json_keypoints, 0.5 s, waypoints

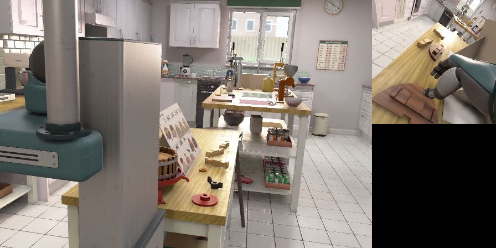R 174 -716 60, 17 -3 -99, -10 -100 1, 42, tips 15 18 124, 21 75 126, 4 75 125. Base. Camera -380 672 531, 21 -96 -21, -97 -22 4
{"arm": {"points": [153.2, -712.9, 178.2, 176.6, -685.2, 59.7, 170.6, -747.1, 60.4], "thumb": [15.2, 18.2, 124.5], "index": [21.1, 75.4, 125.6], "middle": [4.1, 75.3, 125.3]}, "base": [0.0, 0.0, 0.000]}

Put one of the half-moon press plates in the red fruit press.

{"arm": {"points": [140.2, -658.1, 215.8, 166.6, -630.5, 97.9, 158.4, -692.2, 98.0], "thumb": [15.3, 18.8, 124.4], "index": [21.1, 75.5, 125.6], "middle": [4.2, 75.8, 125.5]}, "base": [-0.1, 0.0, 0.000]}
